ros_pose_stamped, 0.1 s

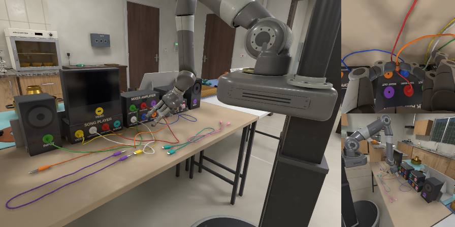R 533 -142 67, 48 -2 -88, 22 97 10, 6, tips 0 -17 157, 30 94 176, 0 12 162, -30 103 173. Base. Camera -7 718 437, 47 -82 -32, -86 -51 4
pose: {position: {x: 0.5326, y: -0.1423, z: 0.0673}, orientation: {x: 0.120, y: 0.962, z: 0.020, w: 0.246}}
gripper: {position: 0.0061}
thumb: {thumb_x: 0.0000, thumb_y: -0.0172, thumb_z: 0.1574}
index: {index_x: 0.0303, index_y: 0.0944, index_z: 0.1763}
middle: {middle_x: 0.0000, middle_y: 0.0122, middle_z: 0.1616}
ring: {ring_x: -0.0303, ring_y: 0.1030, ring_z: 0.1734}
base: {forward: 0.0000, left: 0.0000, turn_left: 0.000}

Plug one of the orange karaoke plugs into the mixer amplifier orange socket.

pose: {position: {x: 0.5432, y: -0.1699, z: 0.0495}, orientation: {x: 0.145, y: 0.959, z: -0.013, w: 0.243}}
gripper: {position: 0.0000}
thumb: {thumb_x: 0.0000, thumb_y: 0.0037, thumb_z: 0.1433}
index: {index_x: 0.0303, index_y: 0.0938, index_z: 0.1770}
middle: {middle_x: 0.0000, middle_y: -0.0218, middle_z: 0.1335}
ring: {ring_x: -0.0303, ring_y: 0.1071, ring_z: 0.1709}
base: {forward: -0.0001, left: 0.0000, turn_left: 0.000}
